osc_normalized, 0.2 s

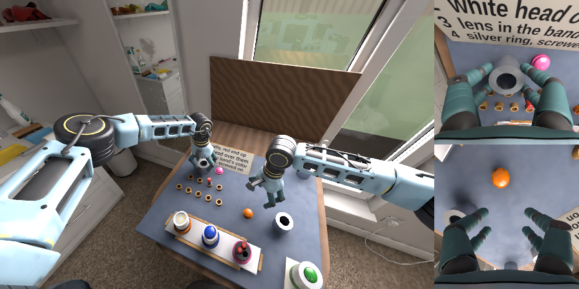R 427 -119 85, -2 0 -100, 82 58 -1, 57, tips 19 -36 131, 19 37 131, -19 36 131, -19 -36 131. L 557 125 57, 0 0 -100, -19 -98 0, 43, tips 19 29 132, 19 -30 132, -19 -29 131, -19 29 131. Base. Camera 136 10 596, 71 9 -69, 13 -99 0

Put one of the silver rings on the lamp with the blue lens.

[0.343, -0.128, -0.032, 0.000, 0.000, 0.000, -0.03, 0.000, 0.000, 0.000, 0.000, 0.000, 0.000, 0.000, 0.000, 0.000, 0.000, 0.000, 0.000, -0.067, -0.017, 0.184, 0.000, 0.001, 0.113, 0.55, 0.000, -0.049, -0.018, 0.000, 0.076, -0.021, 0.000, 0.077, -0.021, 0.000, -0.075, -0.021, 0.000, 0.000, 0.000]
